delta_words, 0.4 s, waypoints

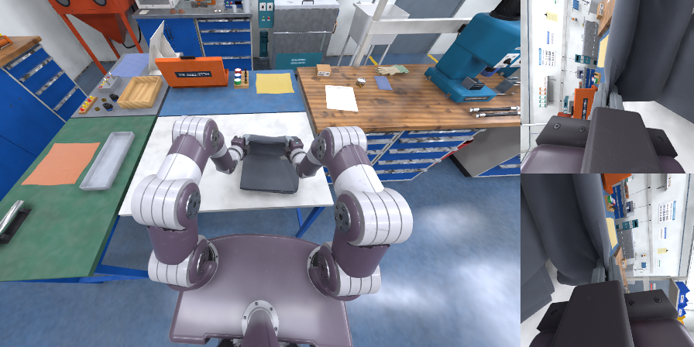R 133 607 589, -19 27 94, 2 -96 27, 9. L -65 608 602, 31 27 91, -2 96 -28, 9. Base. Camera 1630, 0 84 55, 100 0 0

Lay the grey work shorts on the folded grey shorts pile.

R left 7 down 90 near 117 close 4 L left 5 down 90 near 117 tipaway 0 close 4 B500500500
